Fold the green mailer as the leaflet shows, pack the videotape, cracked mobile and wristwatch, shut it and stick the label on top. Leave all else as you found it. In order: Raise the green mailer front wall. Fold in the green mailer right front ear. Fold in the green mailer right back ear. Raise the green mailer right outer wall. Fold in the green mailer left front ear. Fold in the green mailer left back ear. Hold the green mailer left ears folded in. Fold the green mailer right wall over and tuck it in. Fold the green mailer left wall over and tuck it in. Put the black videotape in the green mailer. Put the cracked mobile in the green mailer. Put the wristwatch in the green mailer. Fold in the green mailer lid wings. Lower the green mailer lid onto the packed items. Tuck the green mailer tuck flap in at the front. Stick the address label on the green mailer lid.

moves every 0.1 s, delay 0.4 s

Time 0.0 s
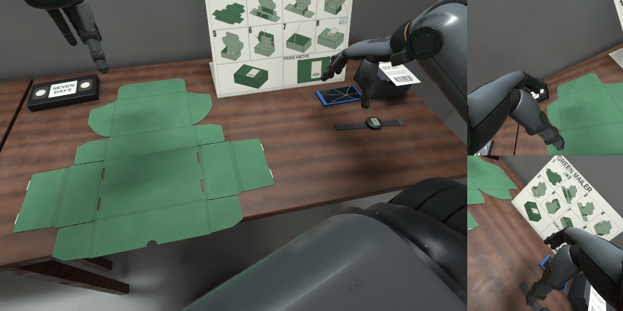C555 R565588364500600499451501587096t517487622i529606624m506607625r482607621e614576271 L435561359500600499549499413096t517513622i529394623m506393625r482393621e395521264 E470555

hold
E511500
E536499
E568499
E592499
E598499
E581499
E550499
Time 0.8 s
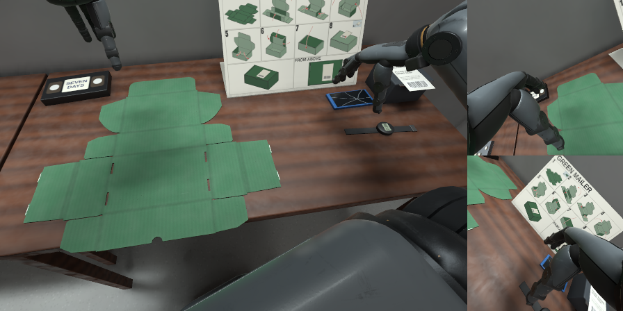C555 R576588359500600499458501591096t517487622i529606624m506607625r482607621e616577261 L445561364500600499541499409096t517513622i529394623m506393625r482393621e398521272 E475555

hold
hold
hold
hold
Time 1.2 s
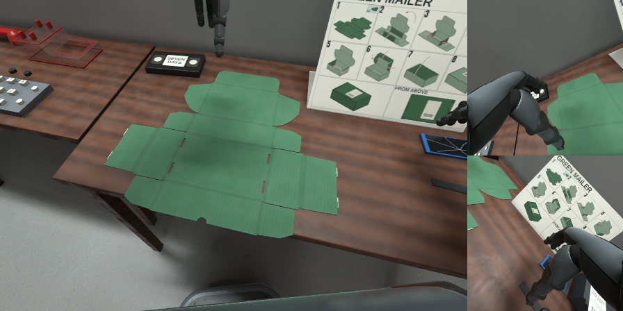C555 R616588321500600499495501600096t517487622i529606624m506607625r482607621e617577215 L497561375500600499504499400096t517513622i529394623m506393625r482393621e419521308 E497554

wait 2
R500499500 L500499500
R500496500e500496500 L500496500e500496500
R500489500e500489500 L500489500e500489500
R500483500e500483500 L500483500e500483500
R500478499e500480500 L500478499e500480500
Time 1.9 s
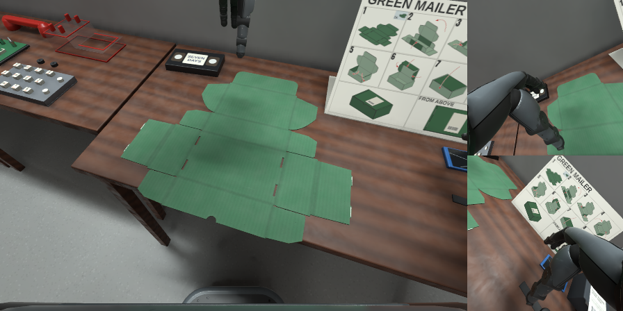C555 R620588315500600499501501600096t517487622i529606624m506607625r482607621e615577209 L504561375500600499499499400096t517513622i529394623m506393625r482393621e422521312 E500554

R500474499e501478502 L500474499e500477499
R499476500e501478501 L499476500e500478499
R500479500e500480501 L499479500e500480500
R500480500e500480500 L500480500e500480500
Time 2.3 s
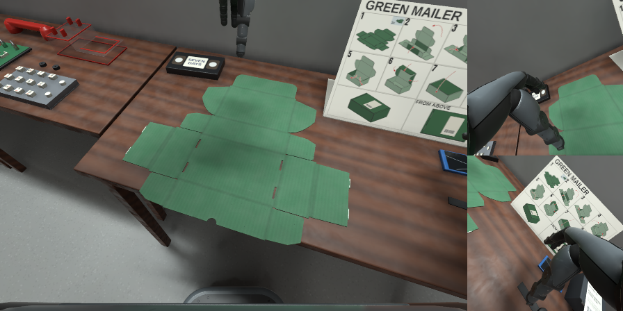C555 R620588315500600499501501600096t517487622i529606624m506607625r482607621e616576209 L504561375500600499499499400096t517513622i529394623m506393625r482393621e423521312 E500554

R500480500e500480500 L500480500e500480500
R500480500e500480500 L500480500e500480500
R500479500e500479500 L500480500e500480500
R500480500e500479500 L500480500e500479500
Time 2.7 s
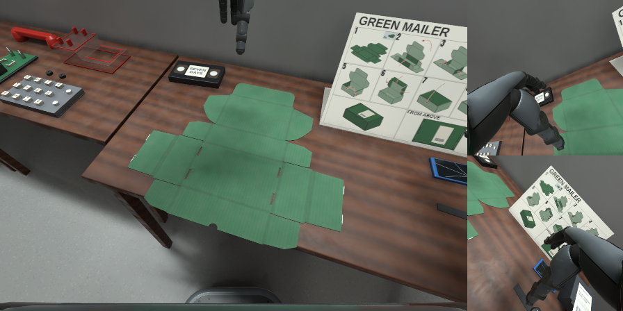C554 R620586315500600499501501600096t517487622i529606624m506607625r482607621e616576210 L503560375500600499499499400096t517513622i529394623m506393625r482393621e423520312 E500554

R500479500e500479500 L500479500e500479500
R500479500e500480500 L500479500e500479500
R500480500e500480500 L500480500e500480500
R499481500e500480499 L500481500e500481500
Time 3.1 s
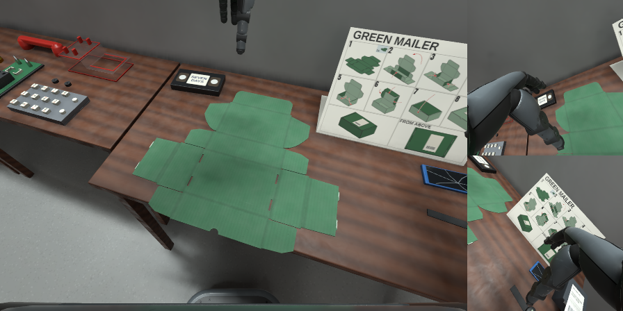C554 R620586315500600499501501600096t517487622i529606624m506607625r482607621e616576210 L504560375500600499499499400096t517513622i529394623m506393625r482393621e423520312 E500554

R499482500e499481499 L500482500e499481500
R500485500e498481498 L499485499e499481500
R500492500e498487498 L499491499e499487500
L500497500
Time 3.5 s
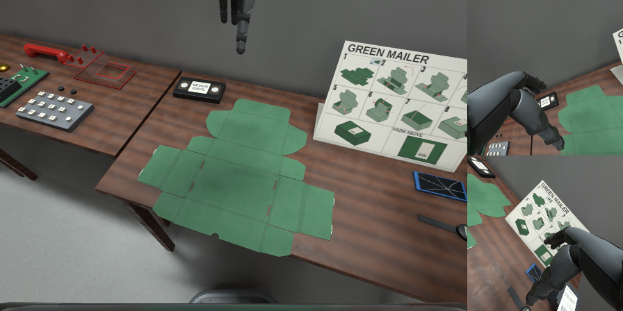C554 R620586315500600499501501600096t517487622i529606624m506607625r482607621e616576210 L504560375500600499499499400096t517513622i529394623m506393625r482393621e423520312 E500554

hold
R500499500
hold
hold
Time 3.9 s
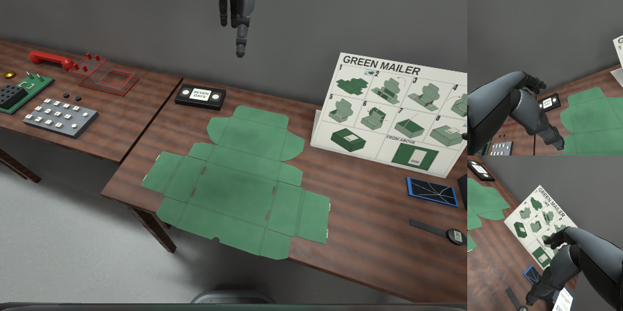C554 R620588315500600499501501600096t517487622i529606623m506607625r482607621e615577210 L503561375500600499499499400096t517513622i529394623m506393625r482393621e422521312 E500554

B500500498
B500500493
B500500485
B500500475
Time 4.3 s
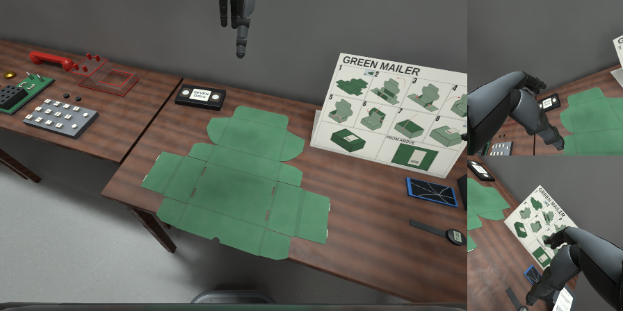C555 R620588315500600499501501600096t517487622i529606623m506607625r482607621e615577209 L504562375500600499499499400096t517513622i529394623m506393625r482393621e422521312 E500554

R502500499 B500500466
B500500458
L502500499 B500500452
R500500499 B500500445
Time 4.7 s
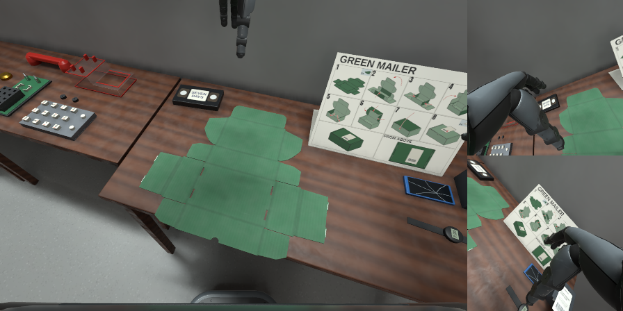C555 R620588315500600499501501600096t517487622i529606623m506607625r482607621e616577209 L504561375500600499499499400096t517513622i529394623m506393625r482393621e423521312 E500554

B500500439
L500499500 B500500434
R501499499 B500500429
B500500425
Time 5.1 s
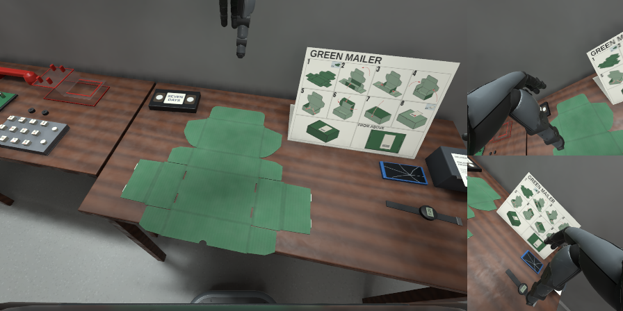C555 R620588315500600499501501600096t517487622i529606623m506607625r482607621e615577209 L504562375500600499499499400096t517513622i529394623m506393625r482393621e423521312 E500554

R500500499 B500500421
L501499499 B500500419
B500500417
B500500417
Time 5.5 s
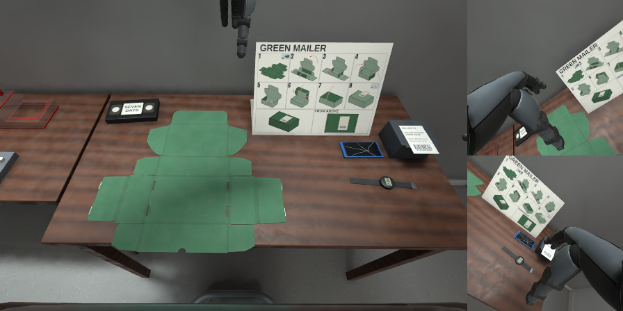C555 R620588314500600499501501600096t517487622i529606623m506607625r482607621e615577209 L504562375500600499499499400096t517513622i529394623m506393625r482393621e423521312 E500554

L500500500 B500500417
B500500418
B500500420
B500500423
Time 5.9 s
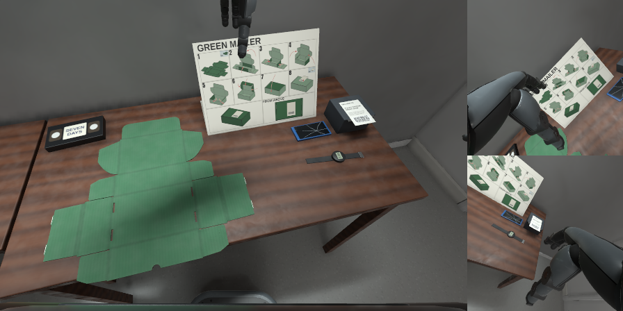C555 R620588314500600499501501600096t517487622i529606623m506607625r482607621e615577209 L504561375500600499499499400096t517513622i529394623m506393625r482393621e423521312 E500554

B500500428
B500500433
B500500438
L498500500 B500500443
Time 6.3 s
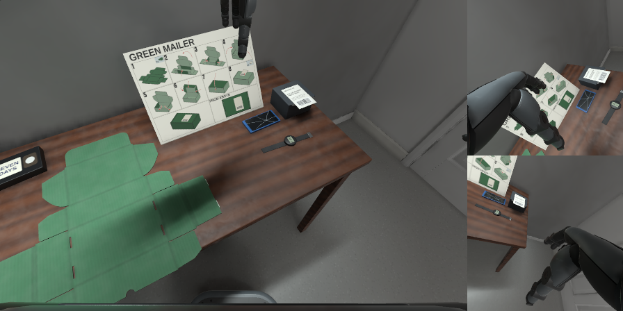C555 R620588314500600499501501600096t517487622i529606623m506607625r482607621e615577209 L504562375500600499499499400096t517513622i529394623m506393625r482393621e423521312 E500554

B500500450
B500500458
R499499501 L499499500 B500500467
B500500474
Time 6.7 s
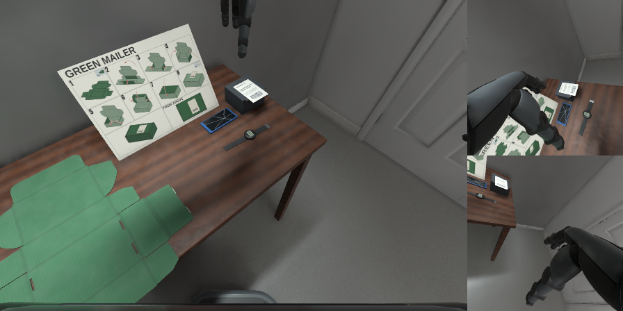C555 R620588314500600499501501600096t517487622i529606623m506607625r482607621e615577209 L504562375500600499499499400096t517513622i529394623m506393625r482393621e423521312 E500554

L498500500 B500500482
R499500501 L498500500 B500500491
B496500498
B486500502
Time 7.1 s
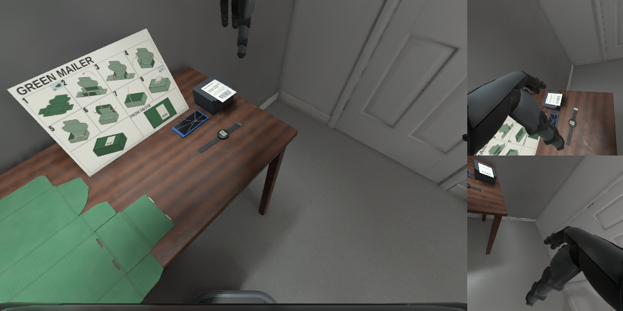C554 R620588314500600499501501600096t517487622i529606623m506607625r482607621e615577209 L504561375500600499499499400096t517513622i529394623m506393625r482393621e423521312 E500554

B472500504
B459500505
B448500506
B442499507
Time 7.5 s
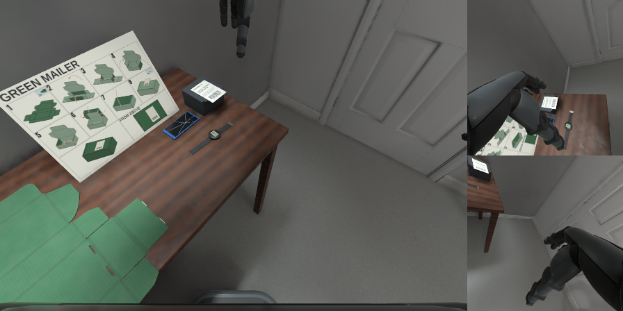C555 R620588315500600499501501600096t517487622i529606623m506607625r482607621e615577209 L504562375500600499499499400096t517513622i529394623m506393625r482393621e422521311 E500554

B440499508
B444499506
B451500503
B460500503
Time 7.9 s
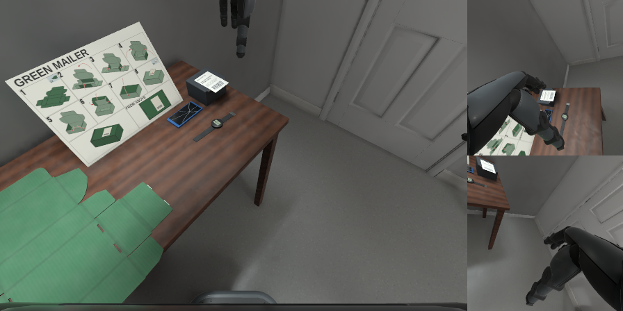C555 R620588315500600499501501600096t517487622i529606623m506607625r482607621e615577209 L504562375500600499499499400096t517513622i529394623m506393625r482393621e423521311 E500554

B473500503
B487500503
R499501504 B497500505
B502500513
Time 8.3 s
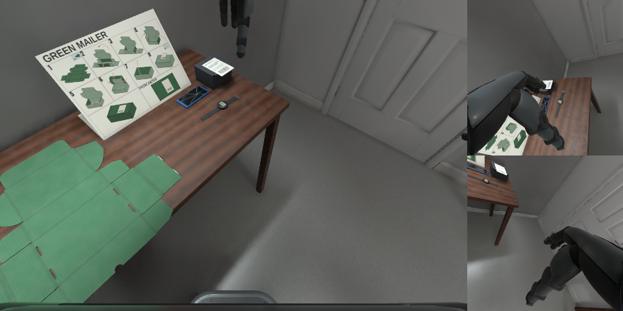C554 R620588315500600500501500600096t517487622i529606623m506607625r482607621e616577210 L504561375500600499499499400096t517513622i529394623m506393625r482393621e423521312 E500554

B503500524
R499499500 L498499499 B503500536
B504500546
L497499499 B505500555
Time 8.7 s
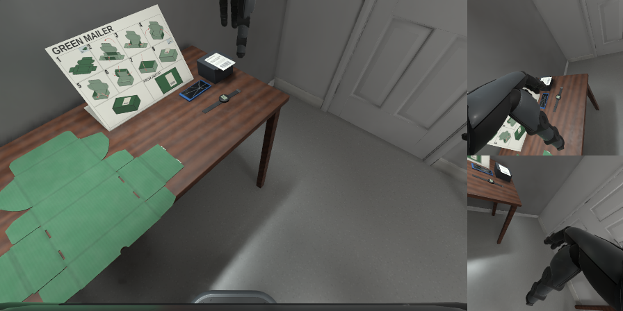C554 R620588315500600500501500600096t517487622i529606623m506607625r482607621e615577210 L504561375500600500499500400096t517513622i529394623m506393625r482393621e423521313 E500554

R498500502 B505500561
B506500568
B507500573
L499500499 B507500577
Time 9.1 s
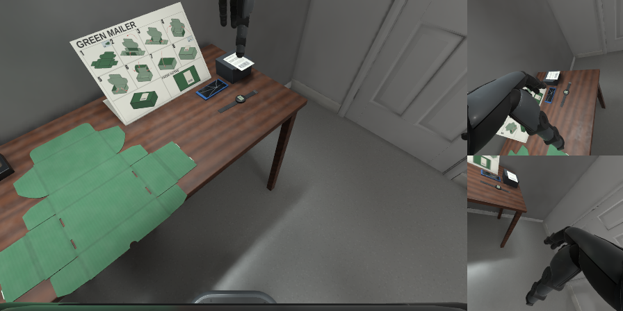C554 R620588315500600499501501600096t517487622i529606623m506607625r482607621e615577210 L503561375500600499499499400096t517513622i529394623m506393625r482393621e422521312 E500554

L498500499 B507500580
B507501582
B507501581
B507501578
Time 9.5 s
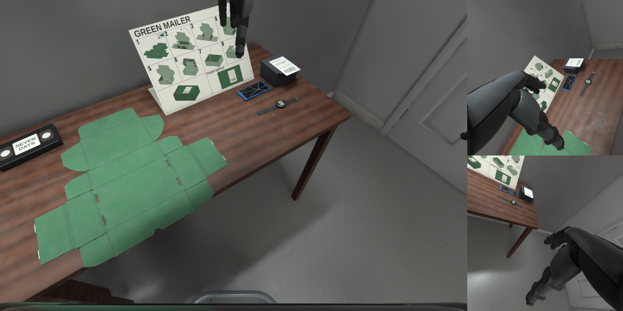C555 R619588315500600499501501600096t517487622i529606623m506607625r482607621e615577210 L503561375500600499499499400096t517513622i529394623m506393625r482393621e422521312 E500554

B507501574
B506500569
B505500563
B505500554
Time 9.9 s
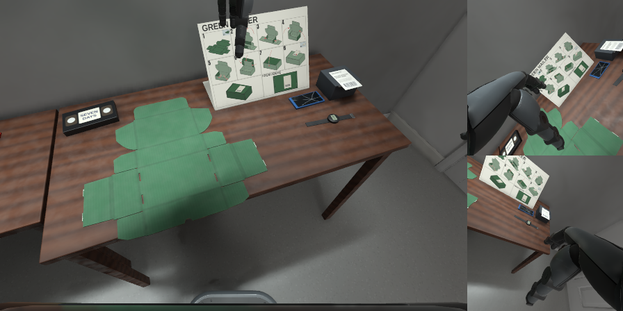C555 R620588315500600499501501600096t517487622i529606623m506607625r482607621e616577210 L503562375500600499499499400096t517513622i529394623m506393625r482393621e422521311 E500554

L501499499 B504500546
B503500536
R501500499 L502500499 B503500526
R501500498 B502500515
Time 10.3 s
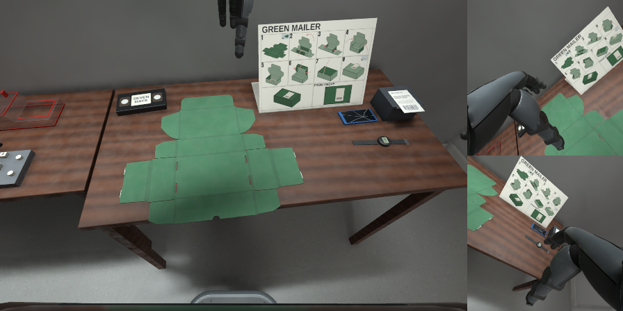C555 R620588315500600499501501600096t517487622i529606623m506607625r482607621e616577209 L503562375500600499499499400096t517513622i529394623m506393625r482393621e422521311 E500554

R502500498 L502500500
hold
R501500499 L501499499
hold
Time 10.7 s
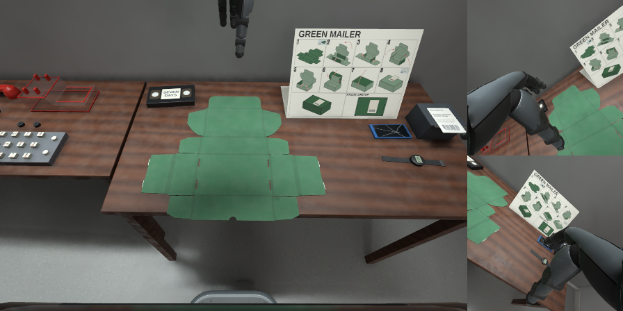C555 R620588315500600499501501600096t517487622i529606623m506607625r482607621e616577210 L503561375500600499499499400096t517513622i529394623m506393625r482393621e422521312 E500554

hold
hold
hold
Lm500509501r500504501
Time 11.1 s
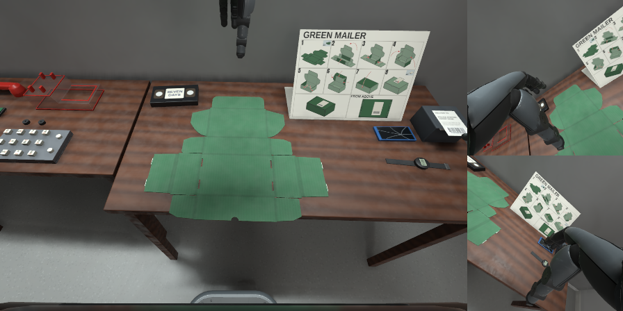C554 R620588315500600499501501600096t517487622i529606623m506607625r482607621e615577210 L504561375500600499499499400096t517513622i529394623m506393625r482393621e422521312 E500554

Lm500534493r502523500
Li500501500m500555472r505557482
Lm500548458r504559456
Lm500526463r502537451
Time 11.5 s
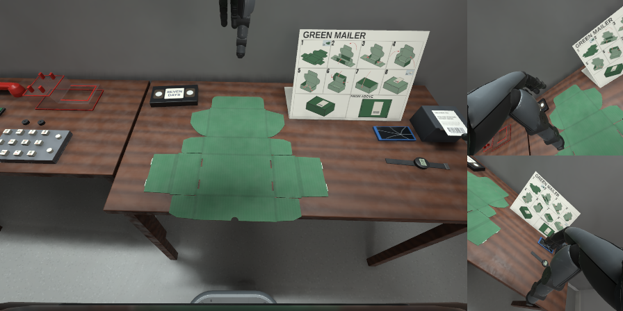C555 R620588315500600499501501600096t517487622i529606623m506607625r482607621e615577209 L504562375500600499499499400096t517513622i529394623m506393625r482393621e423521312 E500554

hold
Lm500503492
Lm500500495r500500495
Lr500499496
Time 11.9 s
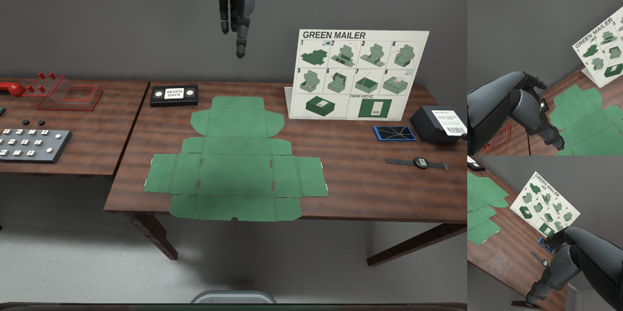C555 R620588315500600499501501600096t517487622i529606623m506607625r482607621e615577209 L504562375500600499499499400075t517513622i529395624m506448598r487450602e423521312 E500554

Rm500491501r500497501
Rm500466493r502477499
Ri500499500m500445472r505443481
Rm500451458r504441456
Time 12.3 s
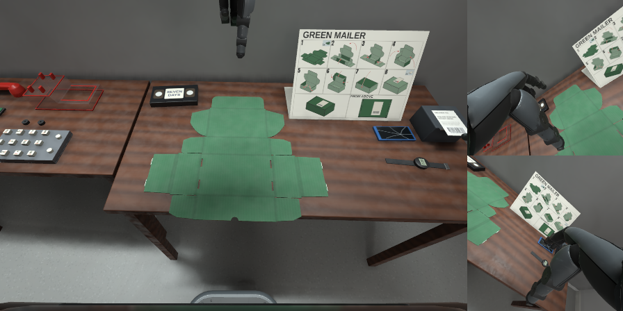C555 R620588315500600499501501600096t517487622i529606623m506607625r482607621e615577209 L504561375500600499499499400071t517513622i529395624m506457577r487460570e422521312 E500554

Rm500474463r502463451
hold
Rm500498493r500499489
Rm500500495r500500495
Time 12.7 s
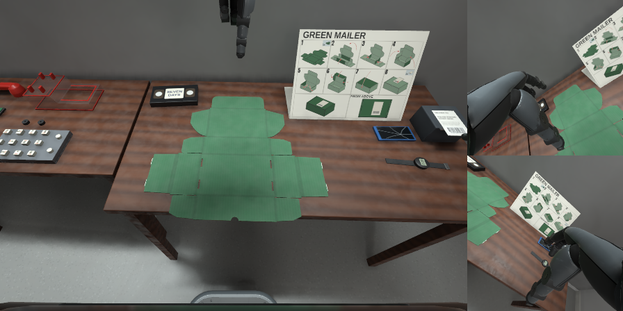C555 R620588315500600499501501600084t517487622i529605624m506569615r485576619e615577209 L504561375500600499499499400071t517513622i529395624m506456575r487460567e422521312 E500554

Rr500501496
R499502500
R498507501499499500500
R495513503499497499500e498506503
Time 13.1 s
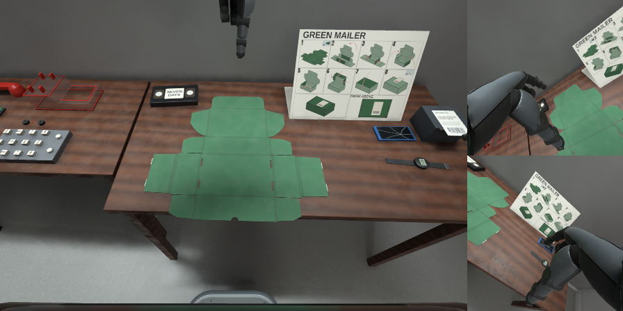C555 R620588315500600499501501600071t517487622i529605624m506544579r487539570e615577209 L504561375500600499499499400071t517513622i529395624m506456575r487460567e422521312 E500554

R492519505498496499500e497511505
R489525506498495499500e496513505
R485530507498494498500e495515505
R480533508498492498500e494517507
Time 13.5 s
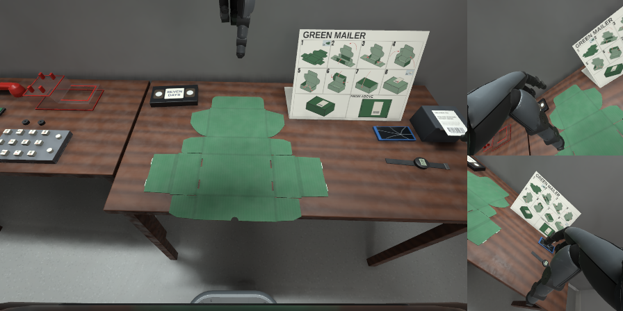C554 R620590315500600499500501600071t517487622i529605624m506544575r487540566e615577209 L504561375500600499499499400071t517513622i529395624m506456575r487460567e423521312 E500554

R474536509498490498500e493518509
R468538510498488497500e491520510
R461539510498486497500e490522511
R454539511499484497500e489522512
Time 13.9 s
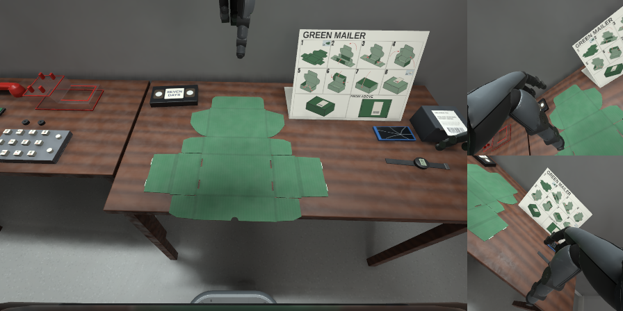C555 R616598317501600496494504600071t517487622i529605624m506544575r487540566e614582212 L504562375500600499499499400071t517513622i529395624m506456575r487460567e422521312 E500554

R448537510501483497500e487523513
R441533509502481497500e485523514
R436528507503480497500e485521515
R431523506504479497500e484520516
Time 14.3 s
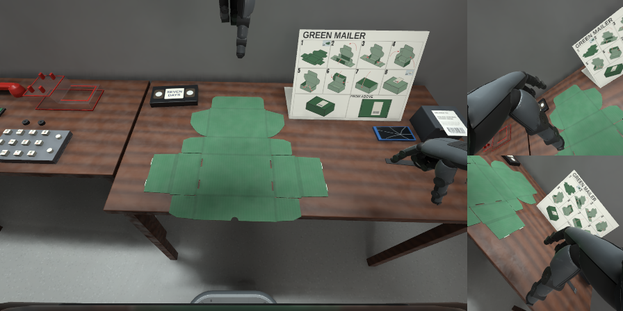C554 R601617321507600493475508596071t517487622i529605624m506544575r487540566e610591216 L504561375500600499499499400071t517513622i529395624m506456575r487460567e422521312 E500554

R429518503505478498500e483520517
R428513500506478498500e483519516
R428507496507478498500e483517515
R429502493509478499500e483514514
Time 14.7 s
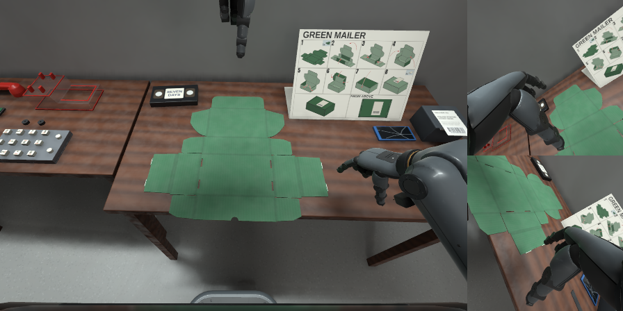C555 R577631326513599498450508586071t517487622i529605624m506544575r487540566e604600223 L504561375500600499499499400071t517513622i529395624m506456575r487460567e422521312 E500554

R433498490509479499500e485512513
R439495488509481499500e486511513
R444492487509482500500e487509512
R451491486508484501500e488507510
